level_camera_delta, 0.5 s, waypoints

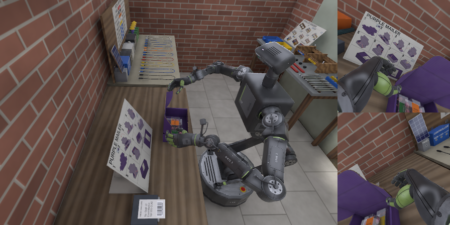R 61 729 997, -44 41 -79, -87 0 49, 43, tips 15 18 124, 21 76 125, 4 76 125, -13 77 122, -28 78 109. L 53 731 634, -40 42 81, 90 -1 44, 44, tips 15 -17 124, 21 -76 125, 4 -76 125, -13 -76 122, -28 -79 109. Base. Camera 905, 3 68 73, 100 -4 0

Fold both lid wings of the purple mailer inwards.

R467501514500465501499t500499500i500500500m500500500 L466501487500535499501t501500500i500499500m500500500r500500500l500500500 B500500500
